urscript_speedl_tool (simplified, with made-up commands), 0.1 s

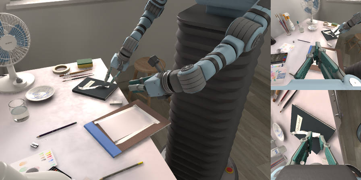R -142 649 1088, -50 87 0, 87 50 1, 22. L -9 433 677, -67 47 57, 65 0 76, 0. Camera 1459, 0 55 84, 100 1 0

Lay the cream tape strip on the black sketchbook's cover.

right: speedl(in_tool([0.000, 0.000, 0.000, 0.00, 0.00, 0.00]), a=5)
right: rq_move(217)
left: speedl(in_tool([0.000, 0.000, 0.000, 0.00, 0.00, 0.00]), a=5)
left: rq_move(255)
